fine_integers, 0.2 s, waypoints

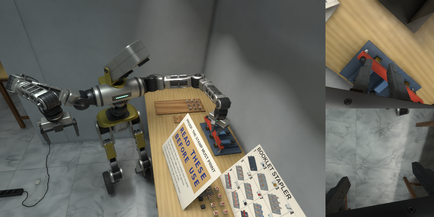R 318 -341 328, 0 0 -100, 0 100 0, 110. L 491 426 189, 0 1 -100, -98 -22 -1, 27. Base. Camera 1066 -247 1009, -68 38 -63, 46 89 4
31832,-34149,32810,8,-31410,-11,11000,49123,42617,18912,-24473,19551,22,2709,0,0,0

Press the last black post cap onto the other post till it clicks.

31833,-34156,32809,8,-31414,-10,11000,47062,39299,21417,-24448,19650,-7,2709,-1,0,-1
